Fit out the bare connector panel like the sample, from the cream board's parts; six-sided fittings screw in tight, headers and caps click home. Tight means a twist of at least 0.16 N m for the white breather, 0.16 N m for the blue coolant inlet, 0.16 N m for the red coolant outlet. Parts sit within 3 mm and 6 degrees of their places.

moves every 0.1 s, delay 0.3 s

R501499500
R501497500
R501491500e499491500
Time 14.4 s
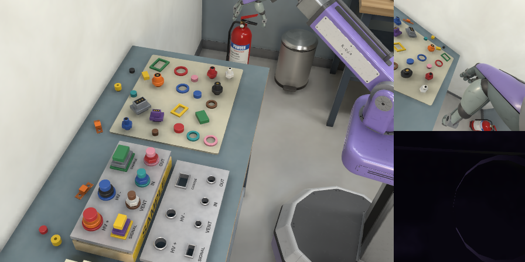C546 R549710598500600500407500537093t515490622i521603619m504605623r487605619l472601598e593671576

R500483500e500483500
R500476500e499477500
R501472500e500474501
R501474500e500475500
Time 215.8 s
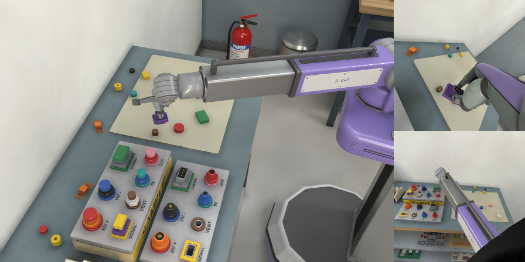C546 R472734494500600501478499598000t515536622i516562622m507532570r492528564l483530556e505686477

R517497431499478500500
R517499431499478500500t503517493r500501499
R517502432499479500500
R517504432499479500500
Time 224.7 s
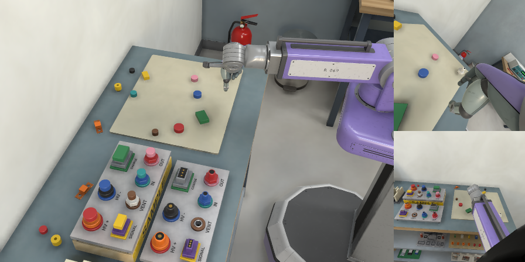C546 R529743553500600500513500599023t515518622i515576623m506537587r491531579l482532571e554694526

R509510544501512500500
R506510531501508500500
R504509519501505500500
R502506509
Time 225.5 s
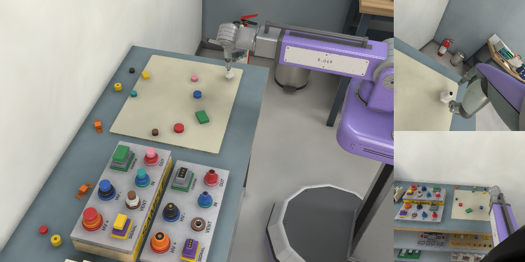C546 R535750584500600500541500591023t515518622i515576623m506537587r491531579l482532571e551699550

R499502501
R498504501
R498504501500499500500
R499505500
R500511500
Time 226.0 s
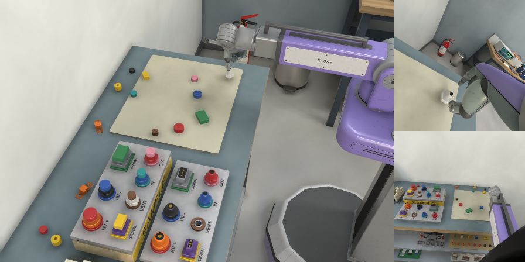C546 R535751585500600500541499591023t515518622i515576623m506537587r491531579l482532571e550700550

R501516500t500502500i500499500
R501517501t500505500i500495500
R501515501
R501511501t500504500i500495500
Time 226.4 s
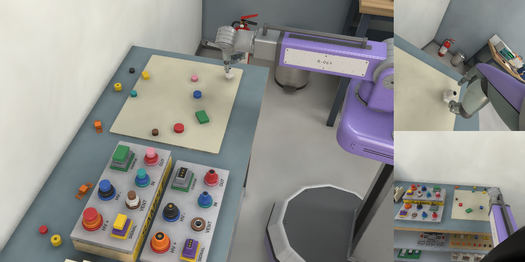C546 R534754585500600501540499592023t515518622i515576623m506537587r491531579l482532571e550702550

R501507500t500503500i500495500
Rt500503500
Rt500503500
Rt500503499i500494499r500500499
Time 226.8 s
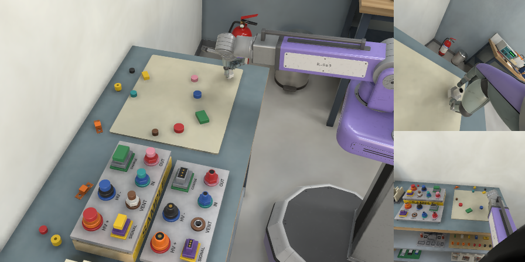C546 R534760585500600501540499592016t515523622i515571623m506537587r491531579l482532571e550708550

Rt501511497i502485497m500498497r500499496l501500498
R501498500t501520494i503478495m500498496l502499496
R501493500t502523492i503478494m500498496r500499496
R500487499499499500500m501498496r500499496l502499496
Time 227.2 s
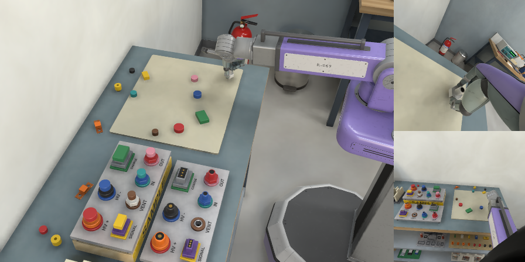C546 R534761585500600501540499592013t515525622i515569623m506537587r491531579l482532571e550708550

R497482493499496500500i503478494m501498496r500499496l501499496
R493479484500491500500m500499496r500499496l501499496
R486479470500483500500i504477494m500499496r500499496l501499496
R480481458500477500500m500499496r500499496l501500497
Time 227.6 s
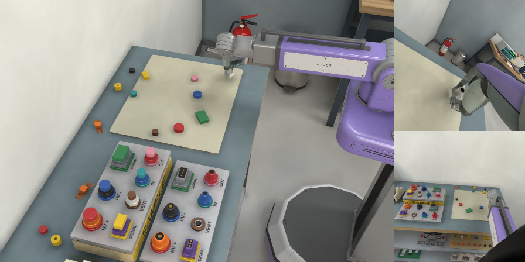C546 R534757584500600500539500592010t515525621i515566623m507534582r492530574l483531565e550704549

R478484449500473500500m500499496r500499496
R477486444500471500500m500499496r500499496l500501498
R476488440499469501500m500499496r500499496
R477491439499470501500
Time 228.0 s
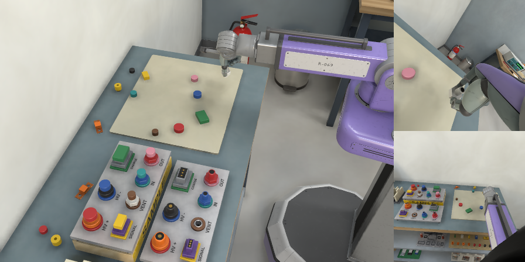C546 R528750573501600500519500598009t515526621i516567623m507533577r492529570l484530561e551699539

R479492437499470501500m500500497r500500497l500501499
R480493436499469500500
R482494436499469500500
R483495435499470501500
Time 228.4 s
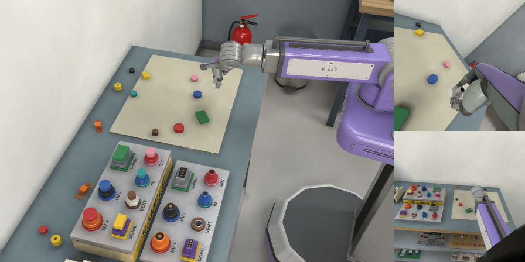C546 R519745548501600501477499597008t515526621i516567623m507532573r492528567l483530558e553696521

R485495435498470501500m500501499r500501498
R486496434498469500500
R487496434498470500500
R489497435499470500500
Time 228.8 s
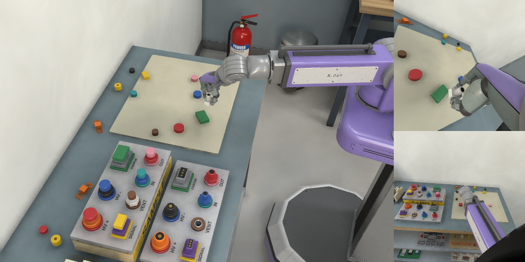C546 R510743518501600502434499575009t515526621i516567623m507532571r492528565l483531557e556693501

R491498435499470501500
R492498435498470501500
R493499436498469500500
R494499437498469500500
